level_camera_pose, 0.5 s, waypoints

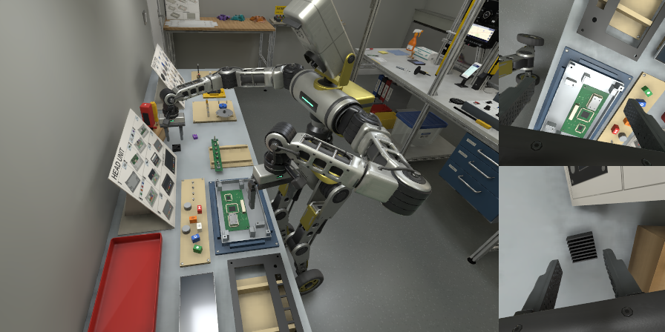R -319 725 1052, 0 100 -1, -97 0 -22, 52. L 91 552 516, 0 100 0, -93 0 -36, 110. Base. Camera 1645, 3 64 77, 100 -5 0
R420681513500600499403500478052 L523638379500600500407500464110 B500500500

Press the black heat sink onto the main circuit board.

R420684513500600500403500478052
